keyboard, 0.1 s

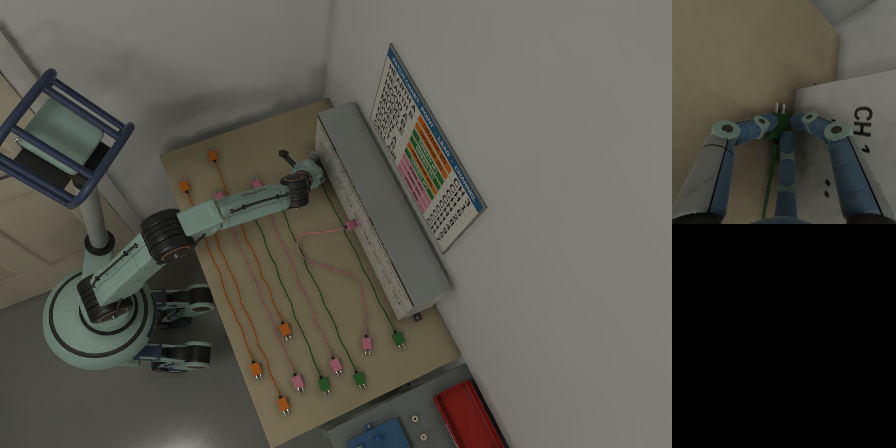R 48 1451 745, 21 70 68, 93 -35 8, 16, tips 0 -17 146, 14 9 147, -9 11 145. Base. Camera 1478, 8 93 35, 100 -8 0

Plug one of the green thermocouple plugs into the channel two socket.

> a4 s2 x4 thumb 0 -2 0 index -1 -1 0 middle 1 -1 0
